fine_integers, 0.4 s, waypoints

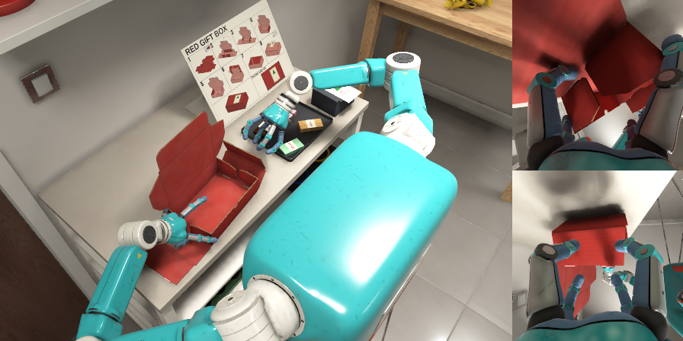R 421 -199 1003, 10 77 -64, -66 53 54, 68, tips 0 -41 123, 40 0 123, 0 40 123, -40 0 123. L 406 97 924, 3 -72 -69, 100 4 0, 126, tips 0 93 110, 44 0 122, 0 -77 123, -84 0 117. Base. Camera -148 447 1901, 43 -48 -76, -76 -65 -2
42066,-19859,100345,-8413,23944,10703,6786,0,-4123,12315,4034,0,12322,0,4002,12331,-4043,0,12318,40644,9659,92361,17067,17728,-7268,12610,0,9342,10953,4418,0,12193,0,-7660,12254,-8382,0,11739,0,0,0

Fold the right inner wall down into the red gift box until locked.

44505,-22112,98727,-11244,21749,10585,7639,0,-4502,12321,4543,0,12279,0,4491,12289,-4554,0,12275,40673,9554,91659,17043,17699,-7387,12610,0,9138,11113,6134,0,12150,-100,-7098,12566,-8373,0,11747,-2,0,-1
